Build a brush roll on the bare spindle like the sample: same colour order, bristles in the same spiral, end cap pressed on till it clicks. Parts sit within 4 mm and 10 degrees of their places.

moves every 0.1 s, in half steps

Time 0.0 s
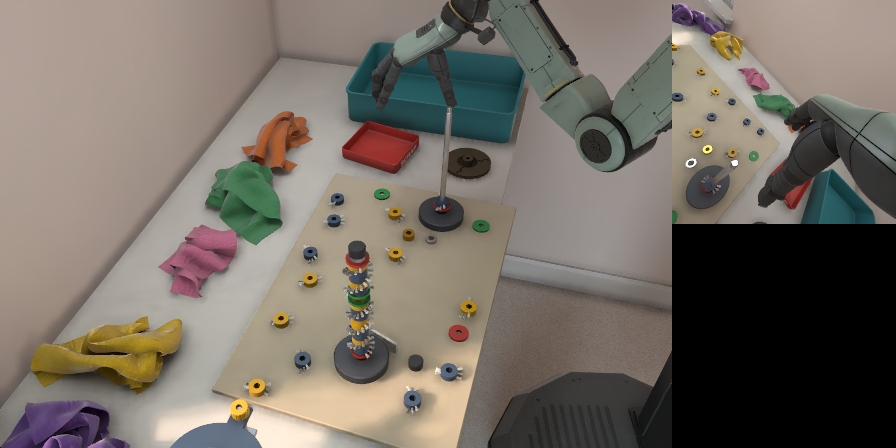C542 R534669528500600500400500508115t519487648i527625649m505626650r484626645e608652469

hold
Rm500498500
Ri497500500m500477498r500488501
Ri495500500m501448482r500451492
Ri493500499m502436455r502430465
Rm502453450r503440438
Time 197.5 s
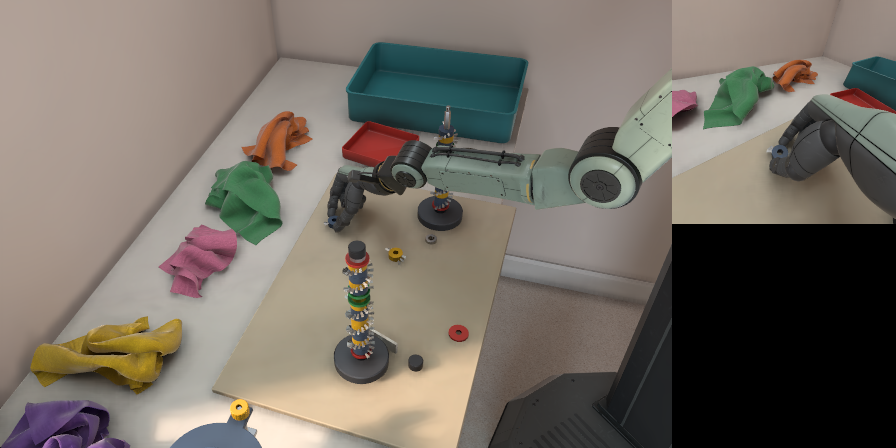C542 R491728511455588487473500596014t520530650i521574651m508553589r487548580e598652447

Rt500512497i501491497m500500498r500500498
R500504500500500500500t501518495i502486495m500500496r500500496
R500500500t501520495i503485495
R500486502m500500496r500500496
R500466500502502500500t501516496i502488496m500500496r500500497
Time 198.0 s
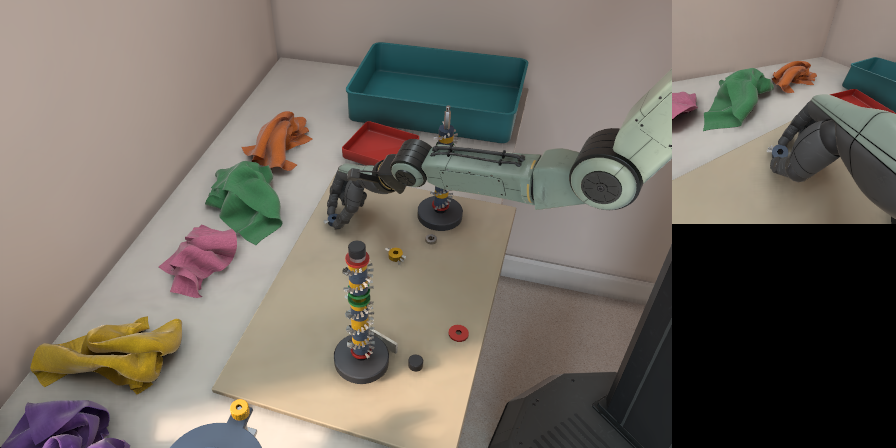C542 R491726511455588487473500596012t520532649i522573650m508553584r487549575e599652447

R508442501502508500500t501511498i501492498m500500496r500500497
R518424500500514500500t500509498i500493498m500500496r500501497
R528410502500520498500t501509498i501492498m500500496r500501497
R536404505500524498500t501511498i501490497r500501497
R542404503500526498500t501513497i502488496m500500497r500501497
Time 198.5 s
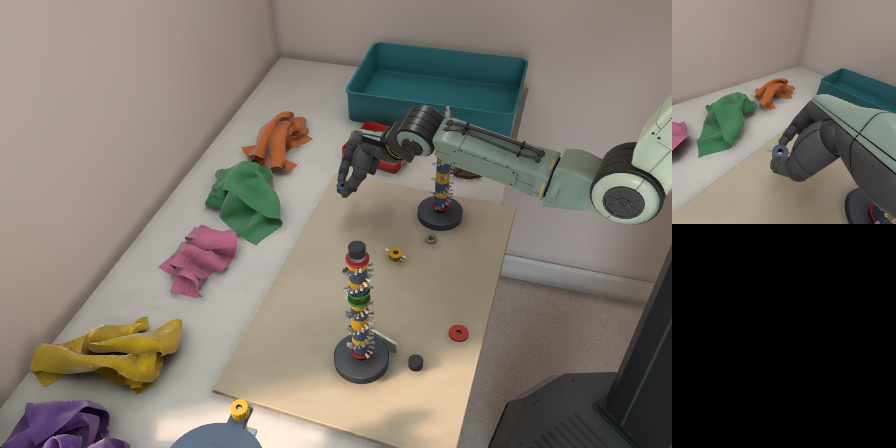C542 R498703512454589496491499600012t520532649i521574650m508553579r487550570e606655442

R548404504498528498500t501514497i502487496m500501497
R552406503498528498500t501516496i502486495r500501498
R555406499500528498500t501517496i502484495r500502499
R559410498501530496500t502517496
R561412498499530496500
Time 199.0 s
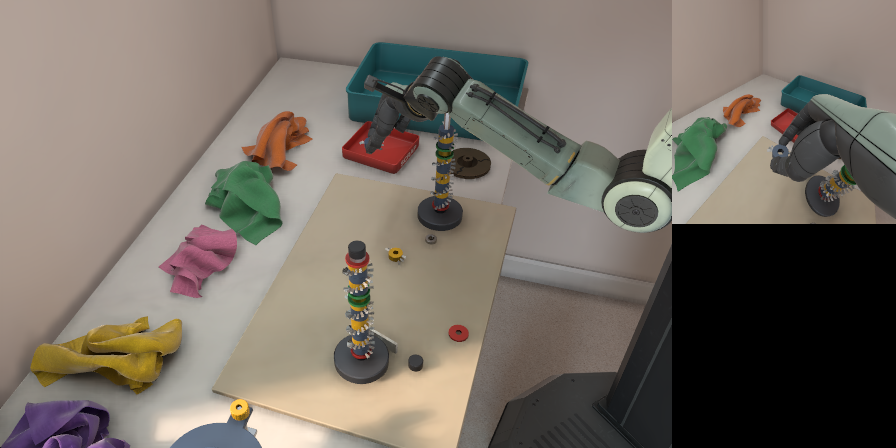C542 R512679513455589508515499599013t520532649i521574650m508554576r487552568e609657439

R565416496498530498500
R567418495498530500500
R574424491500532500500
R580432488500532500500
R585450485500530500500
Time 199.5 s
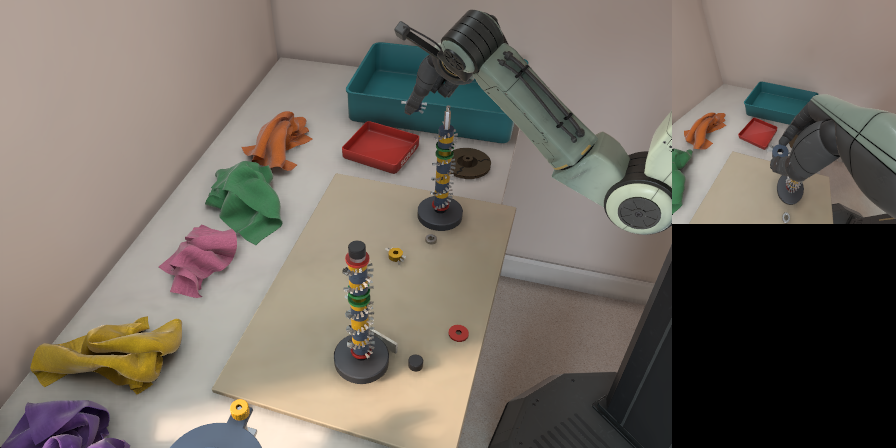C542 R535656511459589521546500589012t520533649i521574650m508554576r487552568e610657438

R589468485502530500500
R585492485502526500500
R572510487500520500500
R552514491500512500500
R533510494500508498500t501514497i502486496
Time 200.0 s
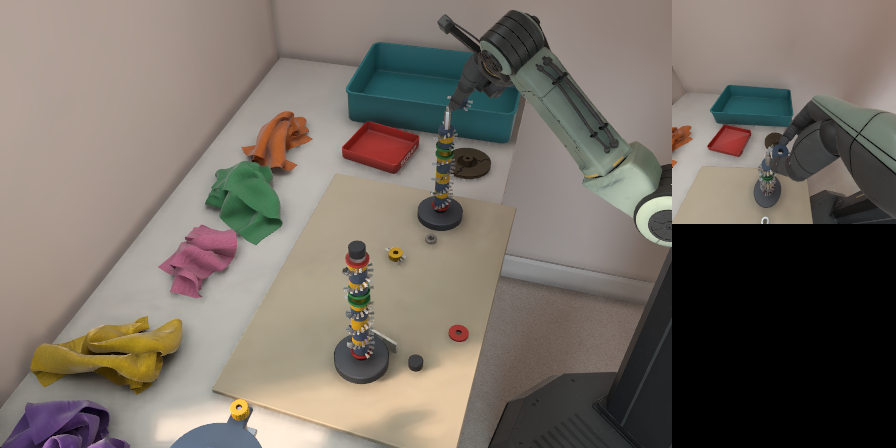C542 R554656509462588529561500579012t520533649i521574650m508554576r487552568e620659433

R516506498t501513497i502488497
Rt500508498i501492498
hold
R500500500r500499500
Rm500500501
hold
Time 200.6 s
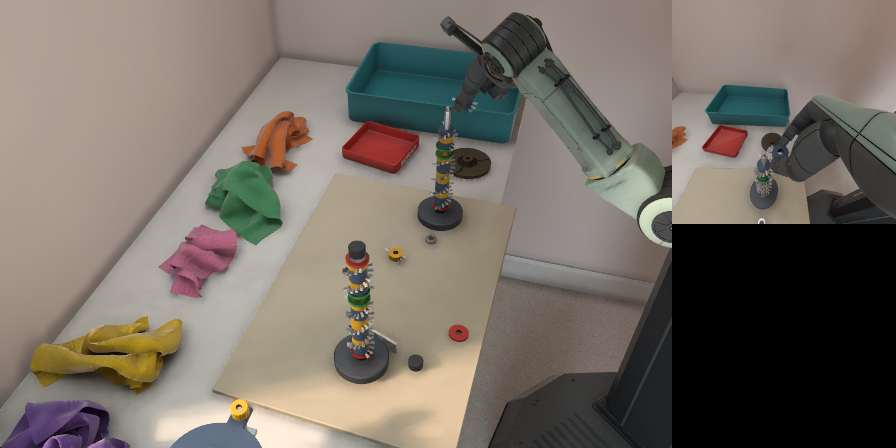C542 R555656508464588530562500578013t520532649i521575650m508554576r487551568e621659432

hold
R491500507
R482500514500498500500
R476502517
R478504517500498500500
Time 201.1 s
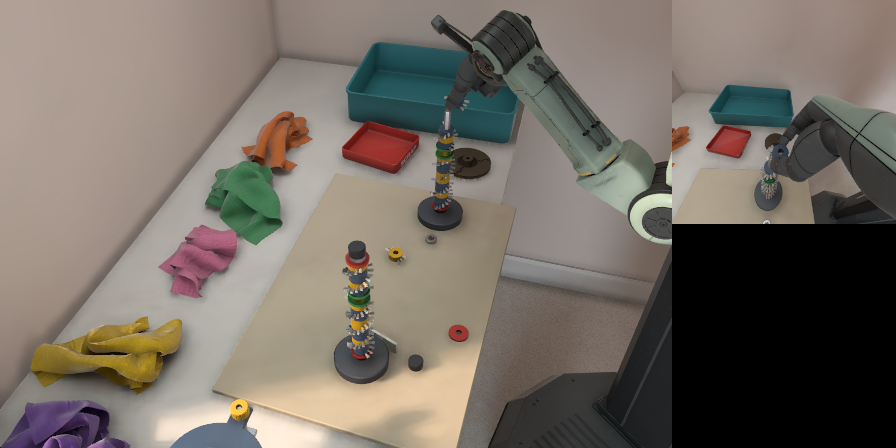C542 R551657511463588529561499579013t520532649i521575650m508554577r487551568e618659434

R482504514
R489506509
R496508503
R498508502
R500512500
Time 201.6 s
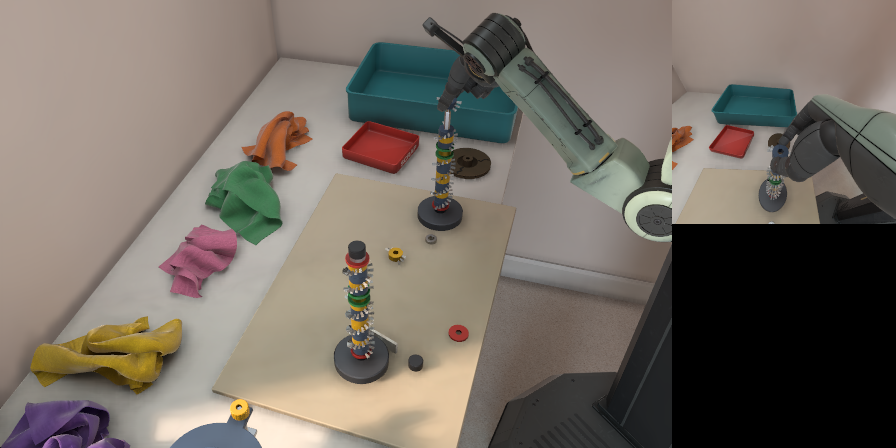C542 R549659513463588529561499579013t520532649i521575650m508554577r487551568e616658435

R500514500
R500516500
R500518500
R500528500
R500540500
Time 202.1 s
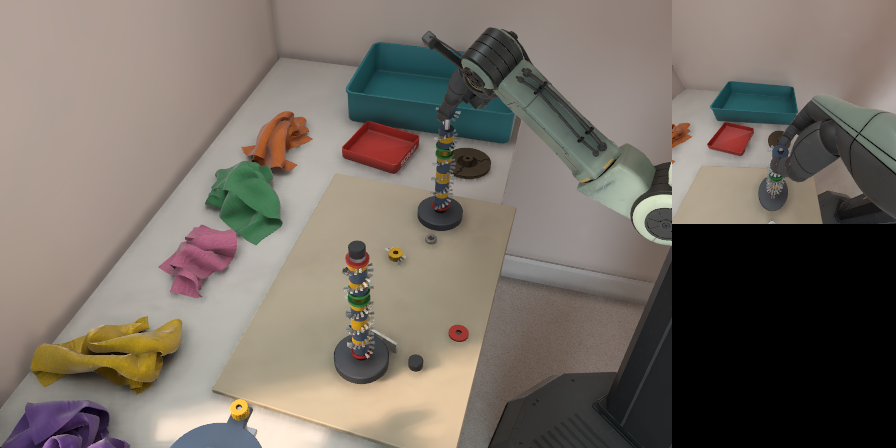C542 R549665513463588529561499579013t520532649i521574650m508554577r487551568e619659434

R502542500
R502532500
R500516500
hold
Rt502509499r500500501
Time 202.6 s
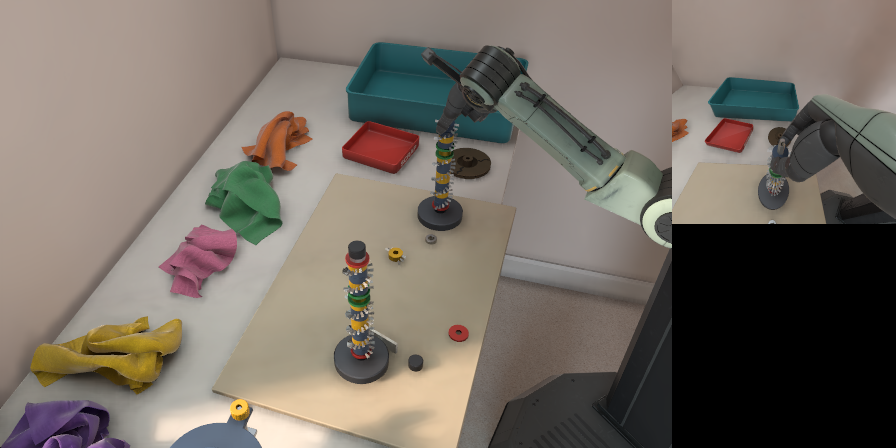C542 R549671513463588529561499579013t519532649i521574650m508554577r487551568e622659432

hold
Rt501507499i501494499
R500502500t500502499i500498499r500500499
Rt499500500i500501500r500500499
Rt499499500
Ri500501500
